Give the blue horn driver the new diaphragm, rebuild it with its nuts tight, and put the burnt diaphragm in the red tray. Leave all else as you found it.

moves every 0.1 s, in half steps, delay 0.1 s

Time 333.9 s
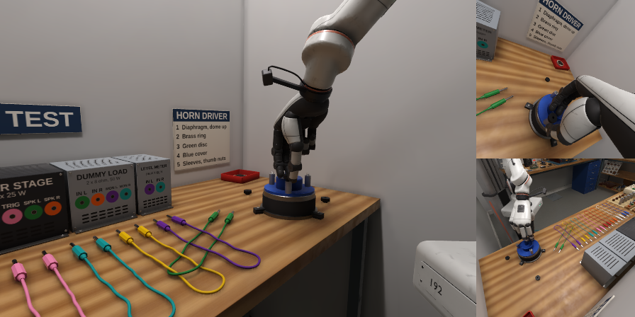C508 R532529409500600500483500598030t521541677i534592678m509592678r486557594l470556585e597407312

Rt500506500i500494500m500495500
Rt500502499i500499499m500500499
Rt500506498i500498499m500499499r500500498l500500498
Rt501510497i499496499m500496498r500500496l500500496
Ri499496499r500500496l501500496
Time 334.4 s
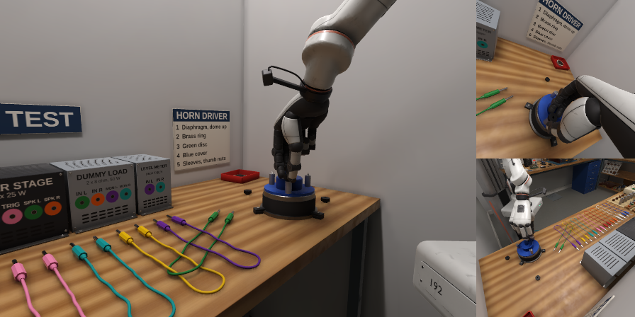C508 R532530409500600500483500598019t522546677i534586678m509586678r486557592l470556584e597407312

R500498500500498500500t501510498i499496499m500496499r500500496l501501496
Ri500496499m500496499r500500496l501501496
R500498500500502500500r500501496
R500500500500522500500t500510497r500501496l500501497
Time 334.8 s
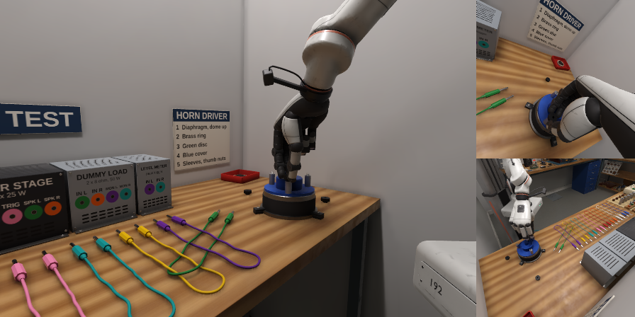C508 R532530409500600500482500598017t522547677i534586678m509586678r486557587l470557578e597407311

R499500501500550500500r500501496l500501497
R499498501500566500500t501511497i499495499m500495498r500501496l500501497
R500500503499578499500t502513496i499495498m500494497r499501497l500501497
R501500501500590497500t502515496i499494498m499493497r499501497l500501497
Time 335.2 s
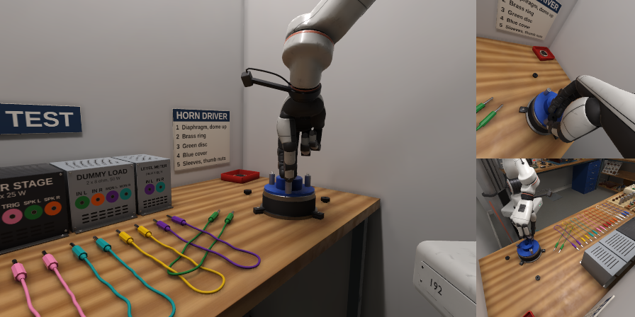C508 R532529409499600500521500598017t521547677i534585678m509586678r486558582l470558575e593407315

R501500501500600497500i499495498r499502498
R501498501500606497500
R501500501499612499500m500495498r500502499
R501500501499608499500
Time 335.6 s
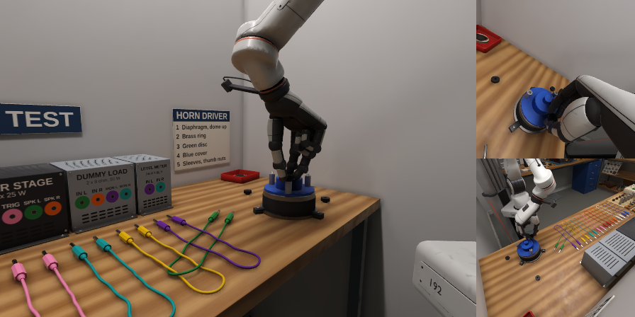C508 R532529409499600501583500555016t521547677i534584677m508584677r486560580l469559572e577410328

R503500500499608499500
R503500500497610500500
R503500500497610500500
R504500499497612500500
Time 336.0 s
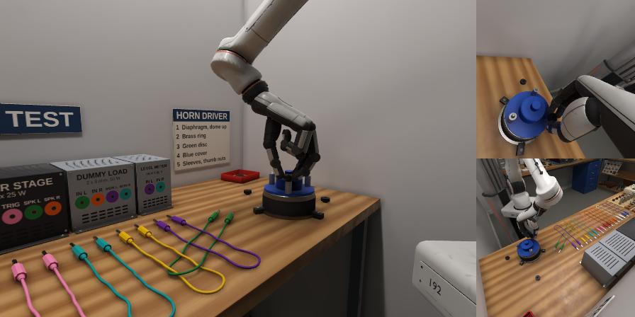C508 R532529409500600501597501476017t521547677i534585677m509585677r486561579l469559572e564419344

R504500499499610501500t503515495
R504500499499612501500
R504498496499608501500
R504498496500612503500
